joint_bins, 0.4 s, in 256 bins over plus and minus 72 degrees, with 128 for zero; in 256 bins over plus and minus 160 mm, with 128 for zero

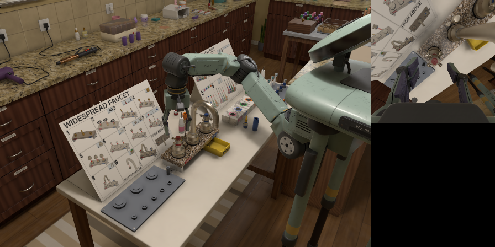R joints 12 116 -69 99 -60 105 -55, 542 309 1032, 0 0 -100, -50 -86 0, 66. Torso joints 580. Base. Camera -210 918 1664, 64 -55 -54, -65 -76 0

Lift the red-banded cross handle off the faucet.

128 126 126 131 126 125 129 141 128 128 128 128
